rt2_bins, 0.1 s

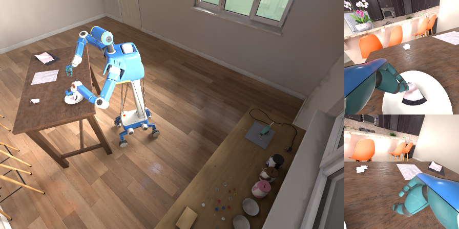R 559 -200 145, 34 34 -88, 71 -71 0, 14, tips 15 27 124, 15 67 125, 6 44 74. L 567 60 77, 4 -47 -88, -100 -9 0, 0, tips 16 -40 126, 16 -54 126, 6 -44 67. Base. Camera 98 1744 1362, -24 -61 -76, -93 37 0

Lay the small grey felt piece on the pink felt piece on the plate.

0 128 128 128 128 128 128 218 128 128 128 128 128 128 128 128 128 129 124 122 128 129 129 255 128 128 128 128 128 128 128 128 128 128 128 128
